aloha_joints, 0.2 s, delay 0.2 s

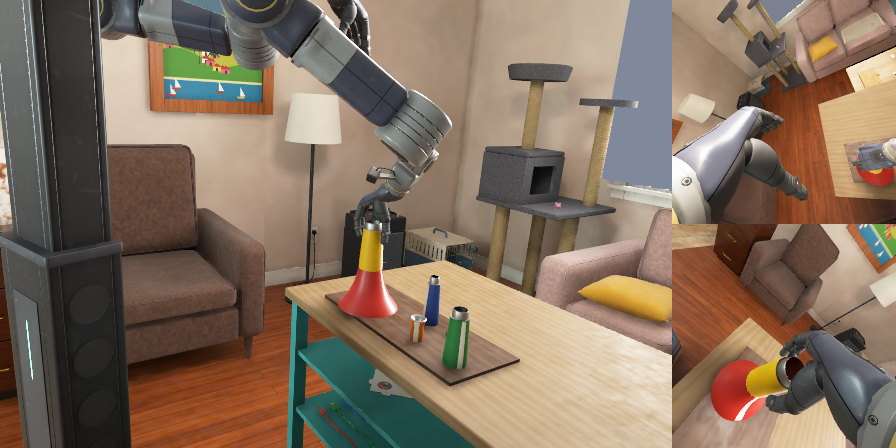R joints 44 54 -89 61 93 -54 -70, 532 -158 952, 4 0 -100, 27 96 1, 65, tips 15 7 124, 24 86 125, 6 87 125, -10 39 63, -22 40 57. L joints -55 86 39 69 -61 -98 0, 564 -42 1380, 0 0 -100, -100 0 0, 96, tips 15 12 123, 21 -106 124, 4 -106 125, -13 -107 122, -28 -104 102. Torso joints 788. Camera -451 -765 1272, 78 57 -25, 60 -80 6
[-0.964, 1.501, 0.675, 1.203, -1.070, -1.703, 0.002, 1.00, 0.015, 0.012, 0.123, 0.021, -0.106, 0.124, 0.004, -0.106, 0.125, -0.013, -0.107, 0.122, -0.028, -0.104, 0.102, 0.769, 0.942, -1.555, 1.070, 1.615, -0.935, -1.217, 0.67, 0.015, 0.007, 0.124, 0.024, 0.086, 0.125, 0.006, 0.087, 0.125, -0.010, 0.039, 0.063, -0.022, 0.040, 0.057, 0.788]

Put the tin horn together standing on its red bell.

[-0.965, 1.501, 0.675, 1.205, -1.071, -1.703, 0.002, 1.00, 0.015, 0.012, 0.123, 0.021, -0.106, 0.124, 0.004, -0.106, 0.125, -0.013, -0.107, 0.122, -0.028, -0.104, 0.102, 0.825, 1.007, -1.577, 1.193, 1.602, -0.952, -1.087, 0.61, 0.015, 0.013, 0.124, 0.024, 0.081, 0.125, 0.006, 0.082, 0.125, -0.010, 0.040, 0.067, -0.021, 0.039, 0.060, 0.788]
